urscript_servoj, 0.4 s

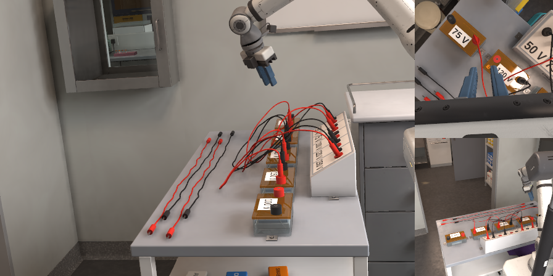R joints 14 32 86 -22 77 -54, 566 -212 219, -29 -31 -91, -74 67 1, 21. Torso joints 518. Camera 351 1624 516, 22 -94 -25, -97 -21 -9
servoj([0.2469, 0.5559, 1.4936, -0.3893, 1.3377, -0.9486])
rq_move(206)
set_torso([0.518])

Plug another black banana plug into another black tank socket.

servoj([0.2465, 0.7540, 1.2227, -0.6116, 1.3705, -1.1624])
